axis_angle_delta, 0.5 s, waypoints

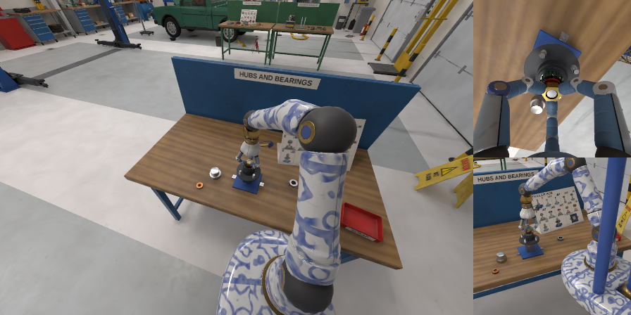R 521 124 159, 0 0 -100, -94 33 0, 22, tips 0 -20 132, 16 10 132, -16 10 132. Base. Camera 18 156 759, 67 4 -75, 6 -100 0

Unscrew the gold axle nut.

position: 0.1 0.0 0.1; rotation: 0.00 0.00 -1.00 23.8; gripper: 2.7; thumb: 0.0 -0.3 0.0; index: 0.2 0.1 0.0; middle: -0.3 0.2 0.0
base: 0.0 0.0 0.0
